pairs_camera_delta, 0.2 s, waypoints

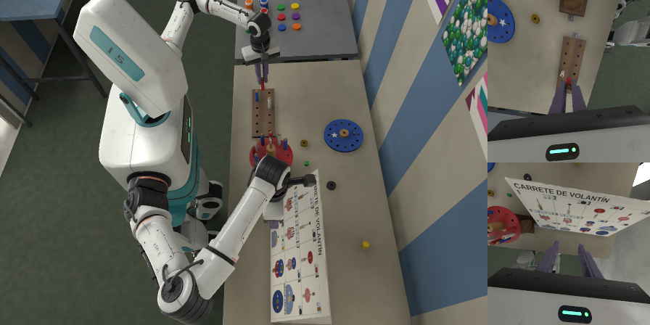R 84 147 957, 9 49 87, -4 87 -49, 48. L 73 -324 1344, 8 48 87, -95 30 -8, 13. Base. Camera 1226, -8 -49 -87

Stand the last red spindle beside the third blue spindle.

R: position x=+0 y=+0 z=+0 rotation rx=+0.1 ry=+0.0 rz=+0.0 | L: position x=+9 y=+25 z=-45 rotation rx=-0.2 ry=+1.2 rz=+2.8 grip=-5 | base forward=+0 left=+0 turn_left=+0.0
